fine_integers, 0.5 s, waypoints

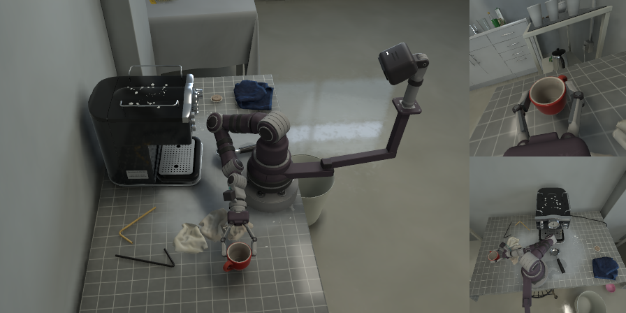R -250 110 70, -96 5 -29, 5 100 0, 60. Camera -843 165 1001, 70 -5 -71, -8 -100 0
-24978,11047,6959,-457,-18669,-396,6023

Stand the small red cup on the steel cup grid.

-10022,16402,10927,-1023,-18637,-697,4051
